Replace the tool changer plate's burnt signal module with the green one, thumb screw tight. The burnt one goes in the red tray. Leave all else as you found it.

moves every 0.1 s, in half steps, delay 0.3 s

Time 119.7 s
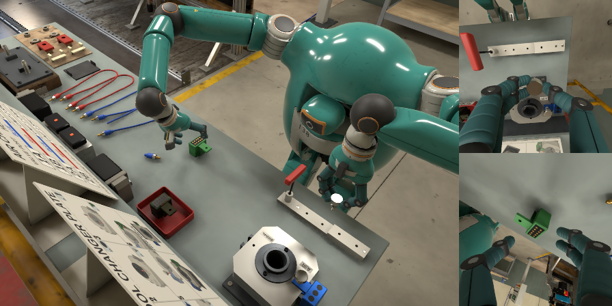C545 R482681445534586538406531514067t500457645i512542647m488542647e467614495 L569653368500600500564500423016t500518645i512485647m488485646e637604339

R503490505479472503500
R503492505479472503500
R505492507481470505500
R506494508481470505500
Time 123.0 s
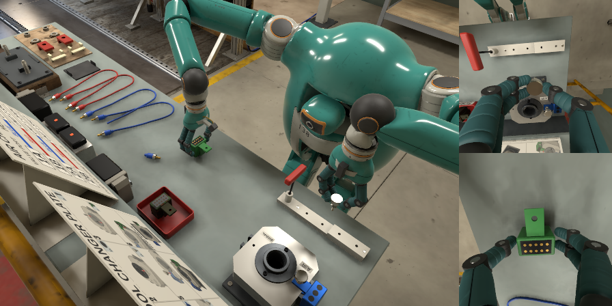C545 R486694450500600500432500426058t500462645i512537647m488537647e471612519 L569653368500600500564500423016t500518645i512485647m488485646e637604339

Rt500501500i500499500m500499500
Rt500511497i500491498m500491498
Rt500523493i500483495m500482495
Rt500531489i500476493m500476493
hold
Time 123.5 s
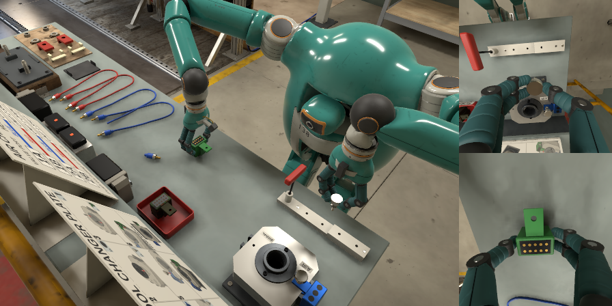C545 R486694450500600500432500426049t500466646i512533647m488533647e471612519 L569653368500600500564500423016t500518645i512485647m488485646e637604339

Rt500530489i500476493m500476493
R500490500
R500474500
R500456500
R500444500
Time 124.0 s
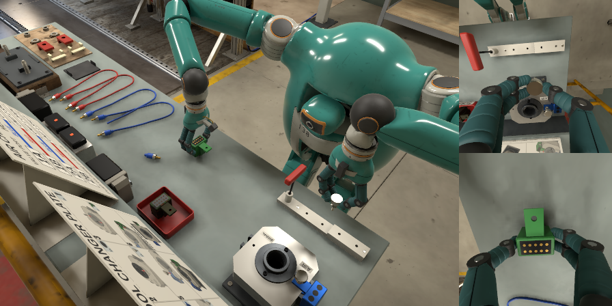C545 R486694450500600500432500426046t500469645i512531646m488531646e471612519 L569653368500600500564500423016t500518645i512485647m488485646e637604339

R500432500
R498416499
R502406491e507468501
R506402477e500472482
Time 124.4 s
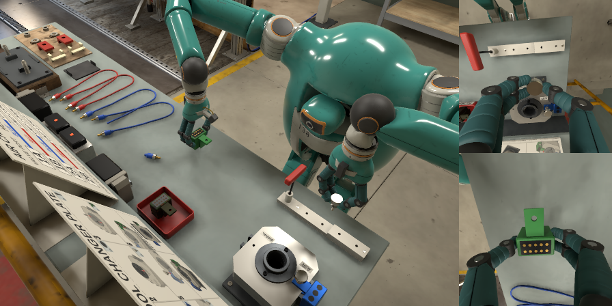C545 R486684450500600499432499426045t500469645i512531646m488531646e473609521 L569653368500600500564500423016t500518645i512485647m488485646e637604339

R516418453e487484450
R526452428e475500411
R531474406e472506393
R535488399500502500500e480508381
